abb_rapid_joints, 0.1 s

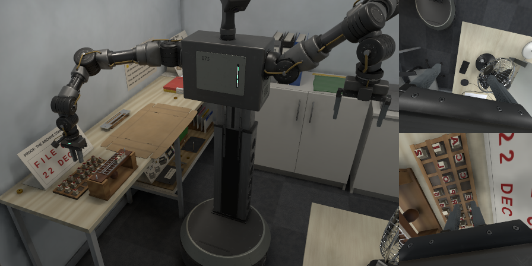R joints 86 67 -119 80 -57 4 -78, 436 -592 88, -1 0 -100, 4 -100 0, 25. L joints 0 133 7 110 -77 42 118, 354 524 502, 0 0 -100, 0 100 0, 110. Torso joints 821. Base. Camera 1315 448 976, -77 -36 -52, -41 91 -2
T_ROB_R: MoveAbsJ [85.6,67.3,-119.0,80.5,-57.4,3.7,-77.9], vmax, fine, tool0;
T_ROB_R: g_MoveTo 24.9;
T_ROB_L: MoveAbsJ [-0.4,132.7,6.7,110.4,-77.3,41.6,118.0], vmax, fine, tool0;
T_ROB_L: g_MoveTo 110.0;
Set_torso [820.7];
Set_base [0.0,0.0,0.0];

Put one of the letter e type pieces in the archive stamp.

T_ROB_R: MoveAbsJ [81.6,65.7,-119.2,76.7,-53.4,4.5,-79.1], vmax, fine, tool0;
T_ROB_L: MoveAbsJ [-0.4,132.7,6.6,110.4,-77.4,41.5,117.9], vmax, fine, tool0;
Set_base [0.1,0.0,0.0];
